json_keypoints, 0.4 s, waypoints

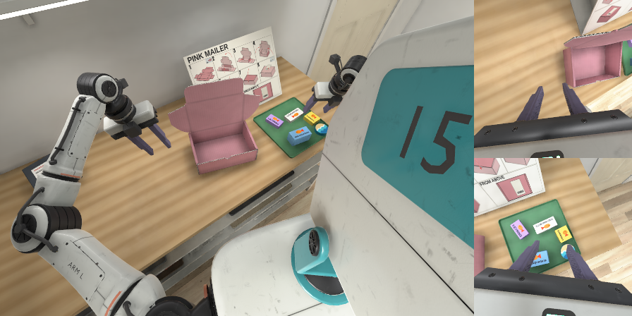R 578 -348 131, 36 -6 -93, -20 -98 -2, 71. L 531 253 162, 1 -26 -97, 3 -97 26, 50. Base. Camera 65 147 744, 52 -18 -84, -28 -96 3
{"right": {"points": [535.1, -340.9, 243.2, 587.1, -303.2, 132.1, 568.7, -392.7, 130.6]}, "left": {"points": [530.2, 283.7, 277.5, 531.8, 219.1, 170.5, 529.9, 287.0, 152.5]}, "base": [0.0, 0.0, 0.000]}

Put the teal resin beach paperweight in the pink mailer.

{"right": {"points": [525.1, -400.0, 190.1, 567.9, -364.4, 73.1, 529.2, -454.3, 72.5]}, "left": {"points": [530.2, 283.6, 277.6, 531.7, 219.0, 170.6, 529.8, 287.0, 152.6]}, "base": [-0.1, 0.0, 0.000]}
